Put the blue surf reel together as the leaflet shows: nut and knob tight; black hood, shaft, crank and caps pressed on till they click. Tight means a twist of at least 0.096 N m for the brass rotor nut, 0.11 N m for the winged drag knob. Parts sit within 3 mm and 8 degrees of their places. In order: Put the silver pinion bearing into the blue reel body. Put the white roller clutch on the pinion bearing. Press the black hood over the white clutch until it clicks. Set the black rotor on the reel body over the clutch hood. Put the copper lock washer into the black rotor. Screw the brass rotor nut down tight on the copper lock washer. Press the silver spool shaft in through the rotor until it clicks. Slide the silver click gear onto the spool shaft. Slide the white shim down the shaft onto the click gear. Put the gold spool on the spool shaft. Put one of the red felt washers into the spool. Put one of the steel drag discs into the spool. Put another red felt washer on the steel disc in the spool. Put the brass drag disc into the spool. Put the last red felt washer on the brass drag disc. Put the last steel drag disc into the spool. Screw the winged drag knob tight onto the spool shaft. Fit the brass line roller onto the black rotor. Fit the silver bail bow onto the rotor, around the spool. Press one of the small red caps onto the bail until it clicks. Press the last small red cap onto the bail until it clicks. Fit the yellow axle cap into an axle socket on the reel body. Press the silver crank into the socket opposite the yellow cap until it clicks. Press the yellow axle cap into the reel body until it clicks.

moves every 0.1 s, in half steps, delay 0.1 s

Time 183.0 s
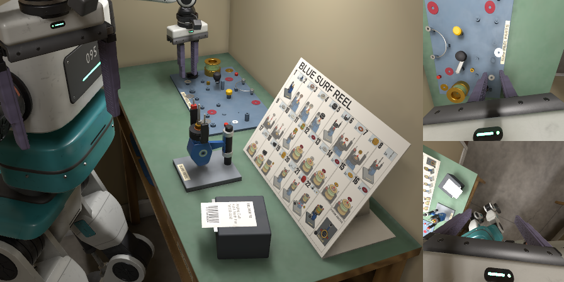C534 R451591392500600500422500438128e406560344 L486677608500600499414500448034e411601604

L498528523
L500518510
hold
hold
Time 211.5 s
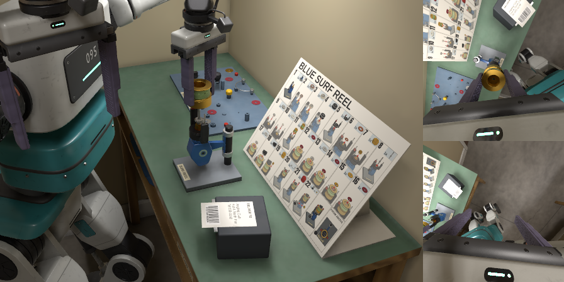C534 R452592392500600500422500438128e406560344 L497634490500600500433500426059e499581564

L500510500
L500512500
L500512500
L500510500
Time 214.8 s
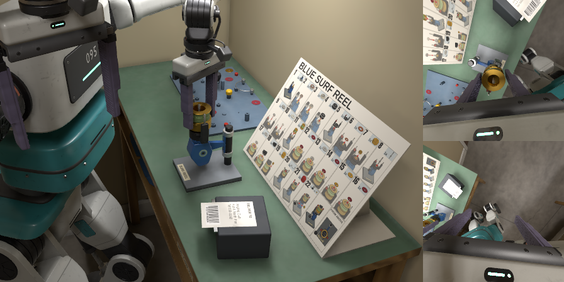C534 R452592392500600500422500438128e406560344 L497649490500600500433500426067e500588565

L501448506
L501446518
L509454545
L516468572e458496565
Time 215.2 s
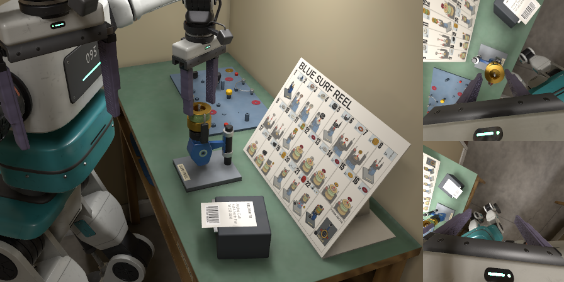C534 R452592392500600500422500438128e406560344 L497638493500600500433500426067e497584569

L524484591
L530498600
L534512599
L535522597502502500475
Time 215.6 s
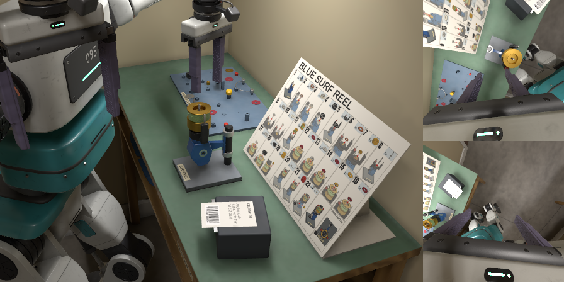C534 R452592392500600500422500438128e406560344 L502635511500600499433499426067e487586582

L539530596
L543536594
L544544589
L545548585
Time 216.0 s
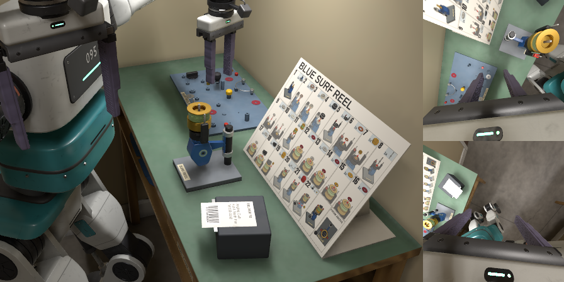C534 R452592392500600500422500438128e406560344 L511641532499600499432499427048e474593594

L546552581
L548556578
L547562576
L549564574
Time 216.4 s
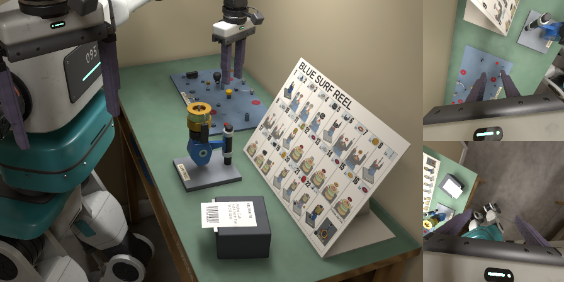C534 R452592392500600500422500438128e406560344 L522654553499600500432499427042e464598600

L550566570
L549570566500502498500
L549570562
L548570558502500498500e521504492
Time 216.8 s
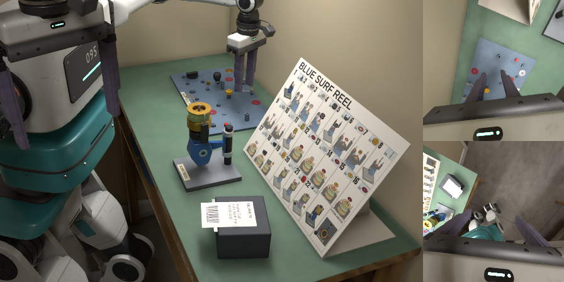C534 R452592392500600500422500438128e406560344 L531667567499600499431499427042e464600600

L542564551
L534552540
L526540528
L518526519
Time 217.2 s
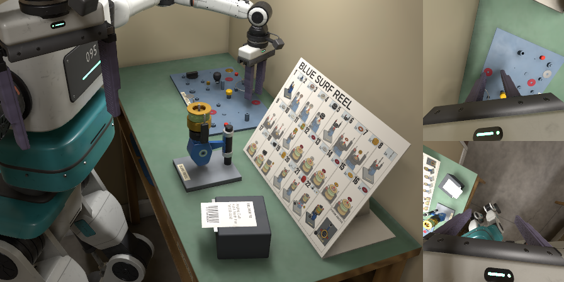C534 R452592392500600500422500438128e406560344 L541682579499600500431499427042e470602597

L508514511
hold
hold
hold
